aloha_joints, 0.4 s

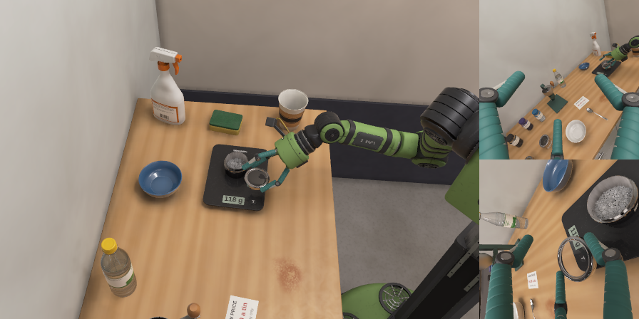R joints -33 4 57 126 -133 54 11, 286 -531 114, 75 -35 -56, -63 -66 -42, 80. L joints 43 24 -4 116 -80 78 -21, 453 53 475, 16 -98 -10, -99 -16 2, 102. Torso joints 887. Camera 838 -26 1120, -43 -44 -79, -75 67 4
[0.748, 0.425, -0.077, 2.021, -1.403, 1.356, -0.359, 1.00, -0.574, 0.072, 0.994, 2.200, -2.313, 0.940, 0.191, 0.78, 0.887]

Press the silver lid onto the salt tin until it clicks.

[0.747, 0.425, -0.076, 2.021, -1.402, 1.357, -0.360, 1.00, -0.482, 0.150, 1.111, 2.053, -2.413, 0.954, 0.294, 0.57, 0.887]
